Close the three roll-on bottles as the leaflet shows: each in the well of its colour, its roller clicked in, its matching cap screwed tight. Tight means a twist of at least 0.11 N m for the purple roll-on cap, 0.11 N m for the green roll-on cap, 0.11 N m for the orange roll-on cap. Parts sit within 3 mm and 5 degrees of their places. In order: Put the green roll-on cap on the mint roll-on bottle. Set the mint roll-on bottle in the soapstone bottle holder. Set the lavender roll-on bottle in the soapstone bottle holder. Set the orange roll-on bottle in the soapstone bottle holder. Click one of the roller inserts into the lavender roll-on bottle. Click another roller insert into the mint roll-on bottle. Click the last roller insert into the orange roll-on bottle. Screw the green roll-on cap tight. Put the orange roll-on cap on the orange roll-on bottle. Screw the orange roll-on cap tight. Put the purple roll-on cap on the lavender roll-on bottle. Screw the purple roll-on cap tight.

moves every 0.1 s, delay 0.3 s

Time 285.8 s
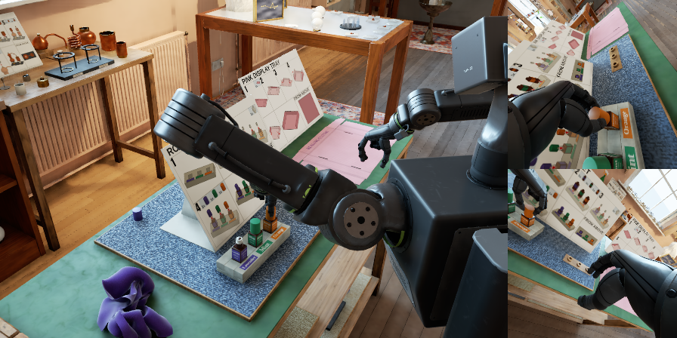C531 R579650511500600500427500568041t512512605i520566606m506567606r492534555l482533550e671598484 L511675490499600501489501401017t518476604i520446606m504448605r492464547l482465542e475581422

hold
hold
Lt490480492i498514495
Lt495489497i499508498m500504498
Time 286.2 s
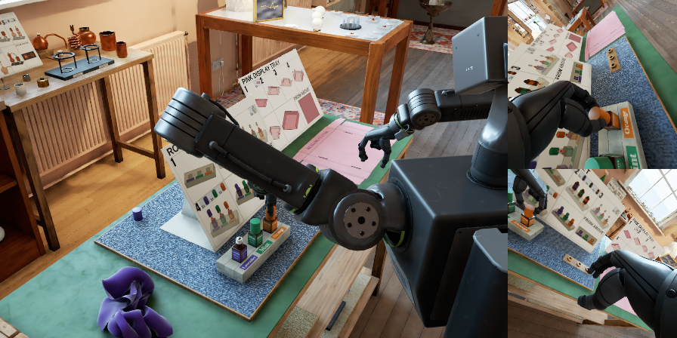C531 R579650511500600500427500568041t512512605i520566606m506567606r492534555l482533550e671598484 L511675490499600501488501401017t517477604i520446606m504449605r492464547l482465542e475581422

Lt500499500i500501500m500501500
Lt501501500i500499500m500499500
Lt500501500i500498500m500498500
Lt499502500i500498500m500497500
Lt499502500i500497500m500497500
Lt498506500i500493499m500491500r500500501l500501501
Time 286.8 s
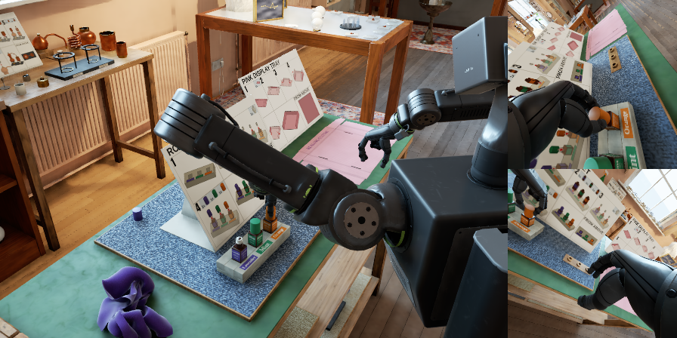C531 R579650511500600500427500568041t512512605i520566606m506567606r492534555l482533550e671598484 L511674490499600501489501401019t518478604i520445606m504448605r492464547l482465542e475581422

Lt497505500i500495499m501492500r500502505l500502504
Lt497502500m501494500r500501504
Lt497500500l501501505
Lr500502503
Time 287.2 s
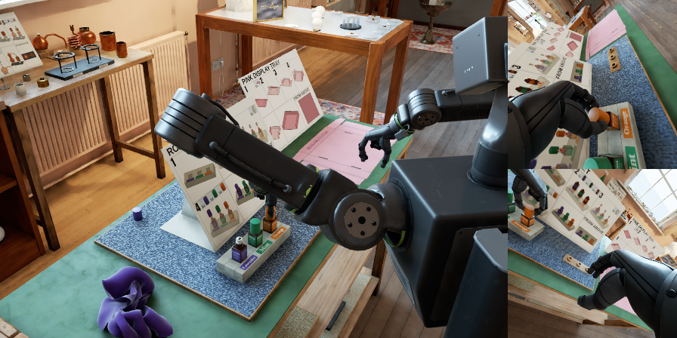C531 R579650511500600500427500568041t512512605i520566606m506567606r492534555l482533550e671598484 L511675490499600501489501401026t517481604i520441606m504444605r492464547l482465542e475581422

Lr500502503l501500503
Lm500501500
Lr500500502
Ll500500501
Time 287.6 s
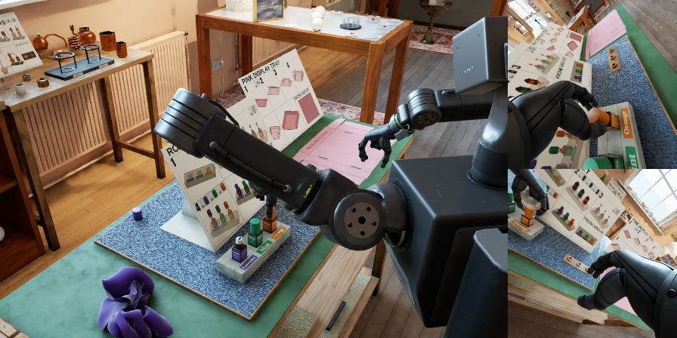C531 R579650511500600500427500568041t512512605i520566606m506567606r492534555l482533550e671598484 L511675490499600501489501401033t513483604i520438605m505438605r492466552l482467548e475581422

hold
L501497499t499505500i500495500m500495500r500499501
L501492499
L501482499
L500470498500499500500m500498500
L495461497500498500500
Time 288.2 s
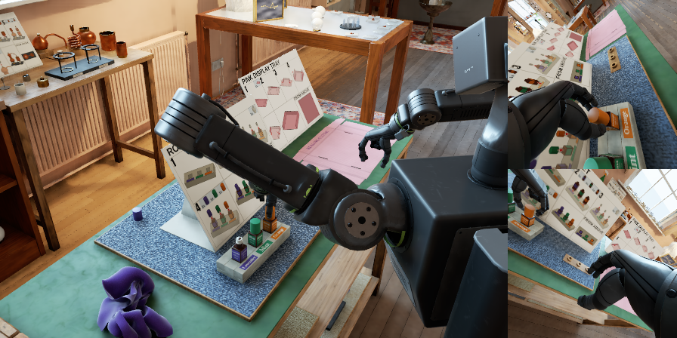C531 R579650511500600500427500568041t512512605i520566606m506567606r492534555l482533550e671598484 L511674490499600501489501401034t513484604i520437605m505438605r492467555l482467550e475581422

L487457495499496500500
L479457493499494500500
L474459491499493500500e541452483
L475465492499493500500e539461486
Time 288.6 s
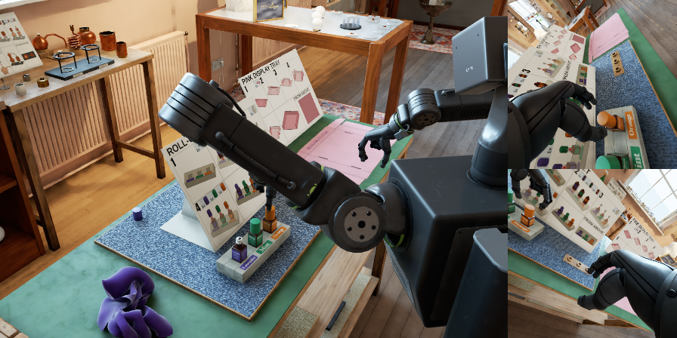C531 R579650511500600500427500568041t512512605i520566606m506567606r492534555l482533550e671598484 L511666490499600501489501401042t512488604i520433605m505434605r492466556l482467550e479572419

L481473494500495500500e528474490
L488483497500497500500e516486494
L495491498
hold
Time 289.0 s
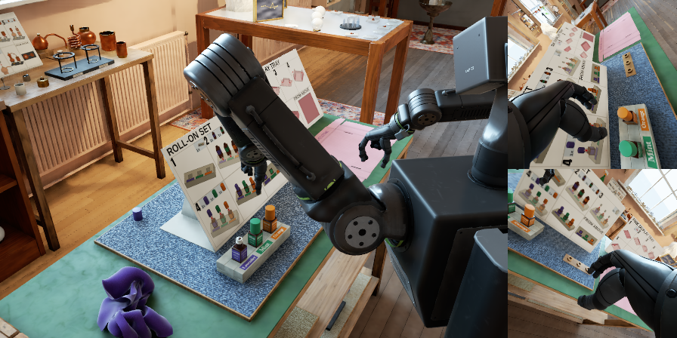C531 R580650511500600500427500568041t512512605i520566606m506567606r492534555l482533550e671598484 L503652487500600500497500400042t512488604i520433605m505433605r492466556l482467550e492555412

hold
hold
hold
L500499500501500500500
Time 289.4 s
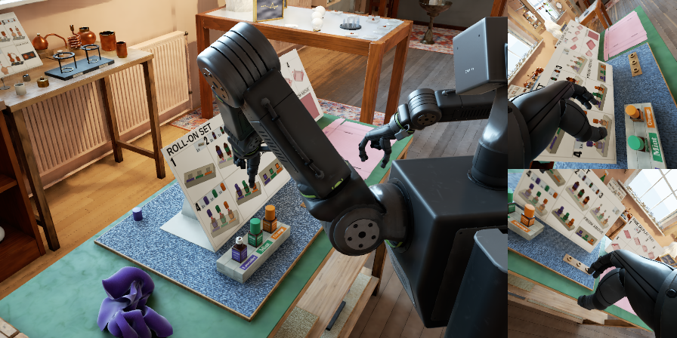C531 R580650511500600500427500568041t512512605i520566606m506567606r492534555l482533550e671598484 L500648487500600500499500400042t512488604i520433605m505433605r492466556l482467550e496552410

L495494505503499501500e496502499
L485484515507498503500e489507493
L471469527512496505500e480514485
L454452536517494507500e471523477
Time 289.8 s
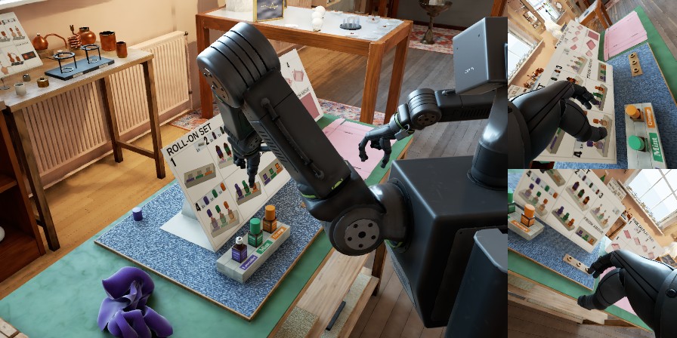C531 R580650511500600500427500568041t512512605i520566606m506567606r492534555l482533550e671598484 L499647487500600500499500400042t512488604i520433605m505433605r492466556l482467550e495552410

L435436540522490509500e463533471
L416423536525484509500e458545469
L397417525527478508500e455557470
L382419507526472504500e456568475
